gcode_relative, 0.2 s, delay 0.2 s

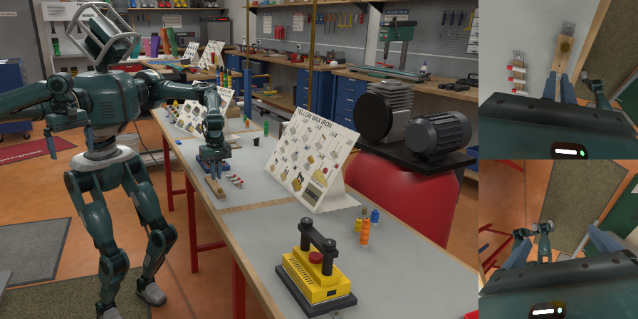R 358 -333 232, 0 0 -100, 0 -100 0, 110. L 580 81 64, -1 1 -100, -50 -87 0, 10. Base. Camera 1484 -847 622, -61 71 -36, 76 65 -1

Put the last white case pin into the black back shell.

T2 G91 G1 X-39.7 Y29.5 Z9.0 A0.0 B-0.3 C-0.5 S0.0
